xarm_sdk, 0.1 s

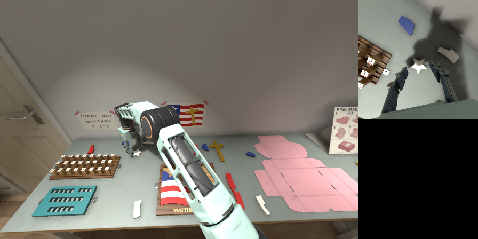R 555 409 851, 1 0 -100, 77 -64 1, 70. Base. Camera 7 135 1491, 80 0 -60, 0 -100 0
arm.set_servo_cartesian([555.2, 408.9, 851.1, 179.6, -0.2, 50.1])
arm.set_gripper_position(430)
base.move(0.0, 0.0, 0.0)

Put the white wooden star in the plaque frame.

arm.set_servo_cartesian([551.7, 410.9, 838.2, 179.6, -0.1, 50.6])
base.move(0.0, -0.2, 0.0)
